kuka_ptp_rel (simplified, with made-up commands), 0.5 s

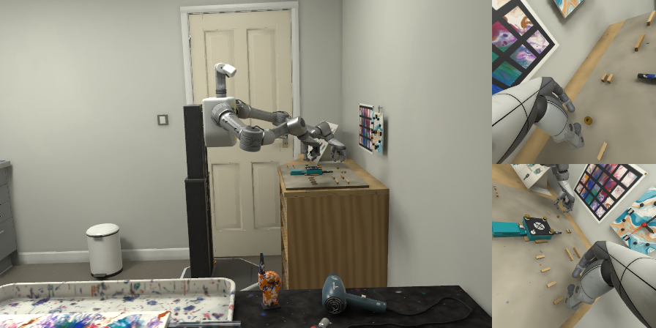R joints 34 71 -41 133 57 -61 31, 549 -247 1024, 0 0 -100, 80 59 0, 6, tips 17 35 122, 18 67 124, 7 47 80, -10 44 71. L joints 64 45 -73 88 54 -47 37, 763 139 942, 0 0 -100, -88 48 0, 13, tips 16 -30 122, 18 -71 124, 7 -47 80, -11 -44 71. Torso joints 796. Base. Camera 313 -2492 1437, -5 98 -18, 100 4 -4

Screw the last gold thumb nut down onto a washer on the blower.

R: GRIP(6.1)
L: PTP_REL {A1 -1.20, A2 -1.88, A3 -1.79, A4 -1.86, A5 -2.57, A6 2.14, A7 1.65}
L: GRIP(13.1)
